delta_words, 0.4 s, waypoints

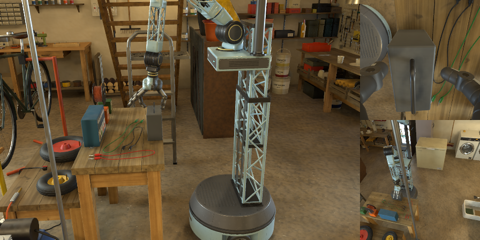R -175 618 1851, -8 100 3, -100 -8 -2, 81, tips 0 -62 176, 30 125 157, 0 42 173, -30 125 157. Base. Camera 833, -1 36 93, 100 2 0

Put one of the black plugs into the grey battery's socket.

R left 7 down 2 near 37 tipnear 3 tipleft 6 close 21t500514499i500497503m500485491r500497503 B500500500
